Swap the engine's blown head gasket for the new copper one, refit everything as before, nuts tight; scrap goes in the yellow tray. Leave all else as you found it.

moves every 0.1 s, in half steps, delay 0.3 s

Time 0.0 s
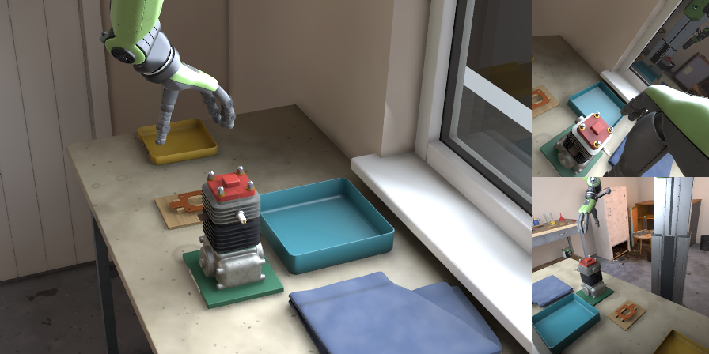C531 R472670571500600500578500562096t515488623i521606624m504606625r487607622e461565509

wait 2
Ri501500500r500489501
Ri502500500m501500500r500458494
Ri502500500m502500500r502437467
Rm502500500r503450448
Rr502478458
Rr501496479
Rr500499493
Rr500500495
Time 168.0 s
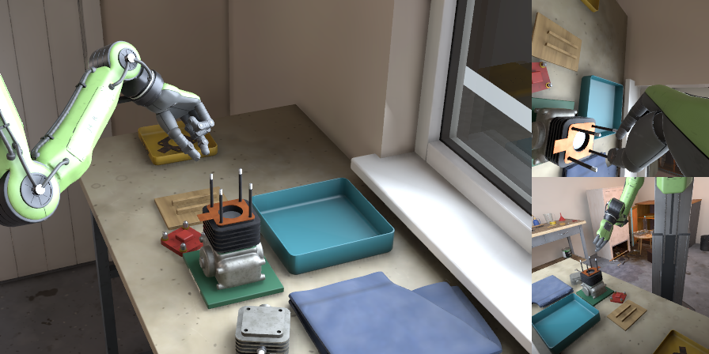C531 R474691591548579462547514587007t515531624i515563625m506543574r490541566e413675526

hold
hold
hold
hold
Rt499496501i500506502m500500504r500499501
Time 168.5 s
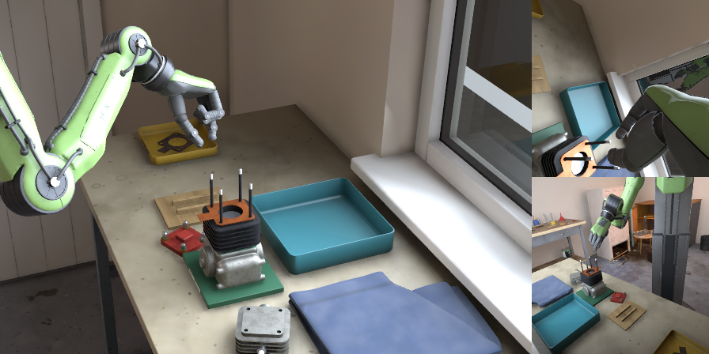C531 R476689597534589470567500574007t515531624i515563625m506543574r490541566e416675533

Rt499483503i499520503m499502520r500498514
Rt500469502i502532501m498522542r499507537
Rt500464498i502530498m497555544r497544553
Rt501473496i506523496m499553529r498561540
Rm500536508r499551516
Rm501517499r500524501
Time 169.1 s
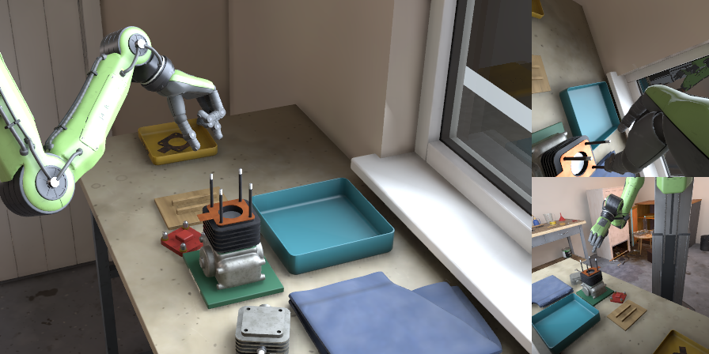C531 R476688596534589470567500574035t515514627i515583628m505546597r490538583e416675533

Rm500509499r500513498
hold
hold
B500500499
B500500489
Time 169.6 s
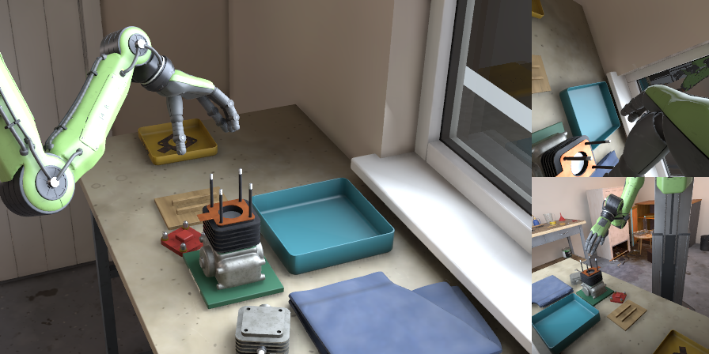C531 R476689596534589470567500575096t515488623i521605624m504605625r488602623e416675533

B500500472
R499500498500500500500 B500500454
B500500444
R499500496 B500500444
B500500454
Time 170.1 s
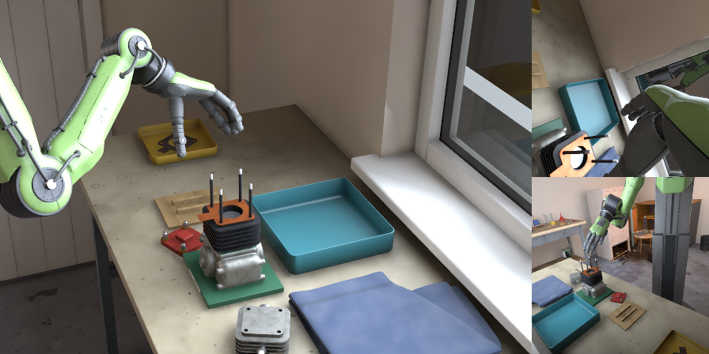C531 R477689592533589468569500572096t516488623i521605624m504606625r487607622e414675530

R501498502 B500500471
hold
R501500504
hold
hold
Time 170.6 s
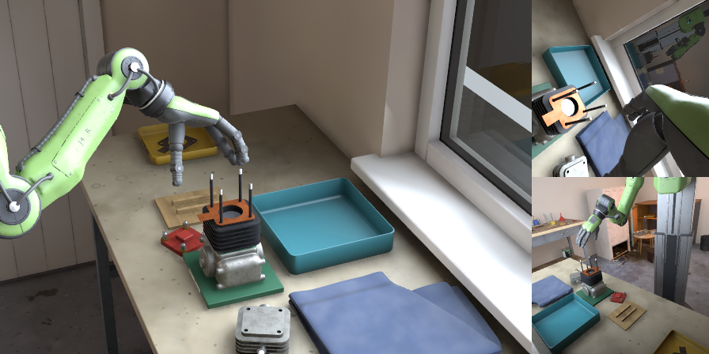C531 R478688567527589463581500559096t516488623i521605624m504606625r487607622e407675517

hold
R513510486502508499500
R528520472502518501500
R542534458505528503500
R552546447509536502500
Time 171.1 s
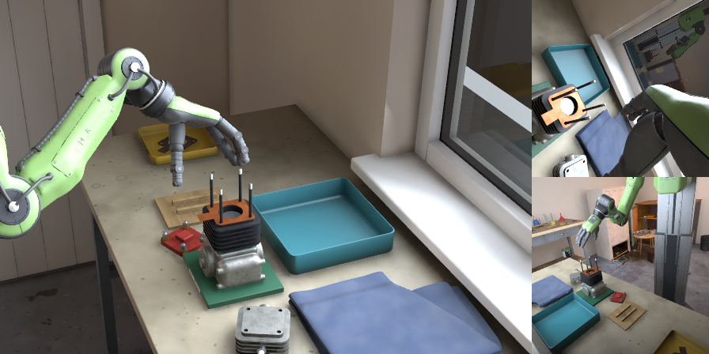C531 R478689568527589463581500559096t516488623i521605624m504606625r487607622e407675518

R556560439511540503500
R556570439513542503500
R553578444515540502500
R550582447515540502500
R541582452515536502500
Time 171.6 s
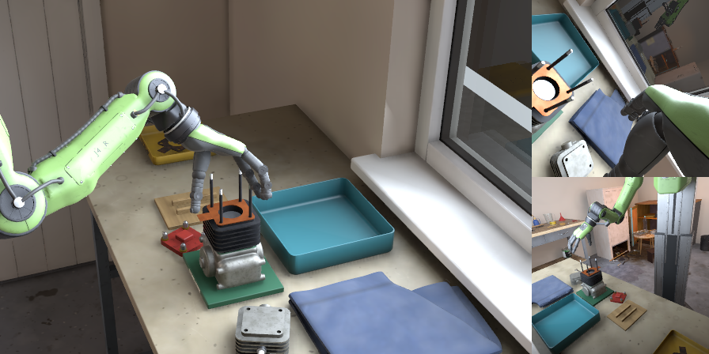C531 R489699556515592463593499536096t516488623i521605624m504606625r487607622e411671512

R532574456515532502500
R522558467511524501500
R512540476508516500500
R507520486
hold
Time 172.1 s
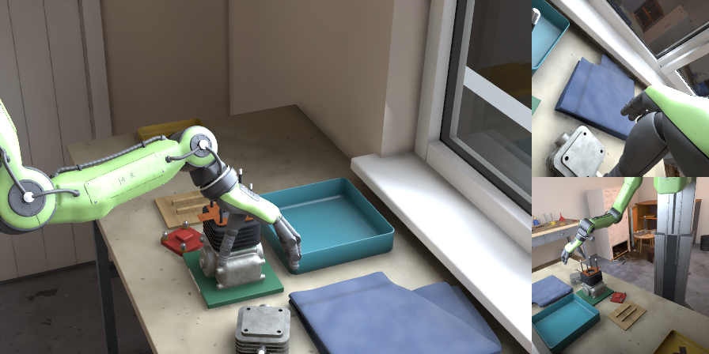C531 R501720543500596473600500502096t516488623i521605624m504606625r487607622e415670513

hold
R498498501500500500500
hold
R500502500
R502518499504500499500
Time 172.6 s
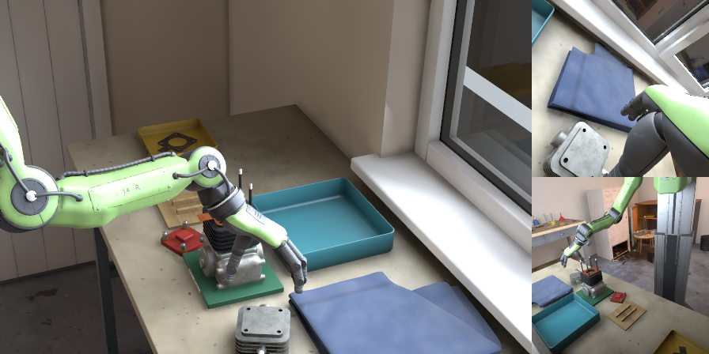C531 R502726540499597477600500494096t516488623i521605624m504606625r487607622e415670514

R502538501506500500500
R500562500508500500500
R499574498512500499500
R498574499512500499500
R499564498510500499500
R499548498
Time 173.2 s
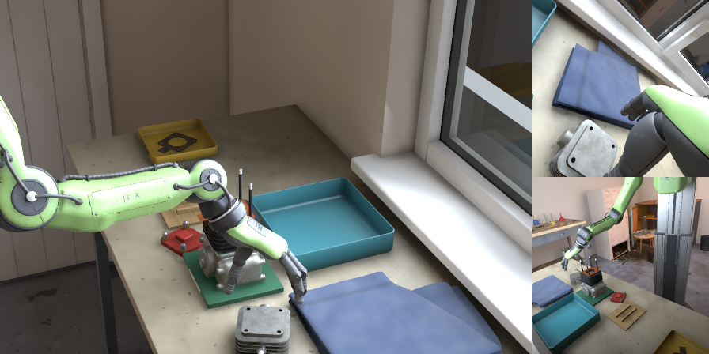C531 R503733540499598480600500494096t516488623i521605624m504606625r487607622e415671516

R499532498504500499500
R498516501
hold
hold
Rt499509501i500496501m500496500r500496500
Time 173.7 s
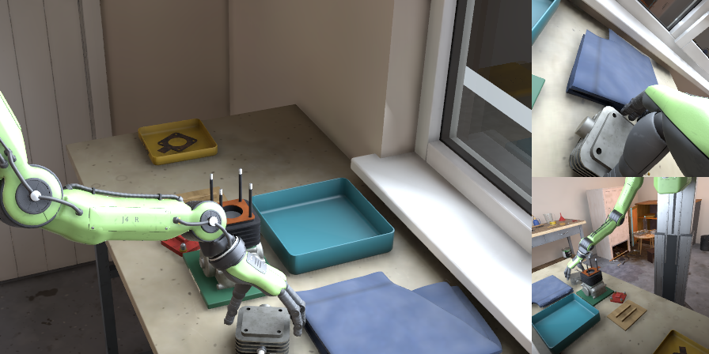C531 R502749540499599488600500494096t516488623i521605624m504606625r487607622e415673521

Rt499517501i500489501m500488500r500488500
Ri500486501m500488500r500488500
R500500500t500501500i500501500m500488500r500489500
Rt500515502i500494502m500498501r500498500
Rt501530501i500485503m500494501r500496501
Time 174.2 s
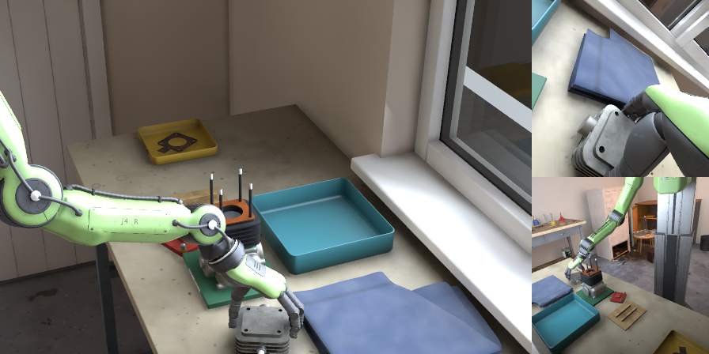C531 R502750540499599488600500494088t515497624i521600625m504600625r488599622e415673521

Rt501544497i499478502m501491500r501495501
Rt501542497
Rm501489500
Rt501540497
hold
R502498499
R502490499
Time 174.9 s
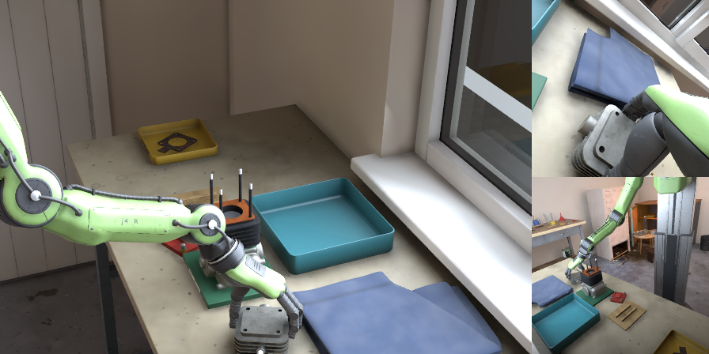C531 R502750540499599488600501494086t515498625i521599626m504599625r487599621e415673522

R502480499500504500500
R504464499500508500500
R500446500498512501500
R500424500498516501500
R501412502498522501500
R502406508500524500500
R501406510500524500500
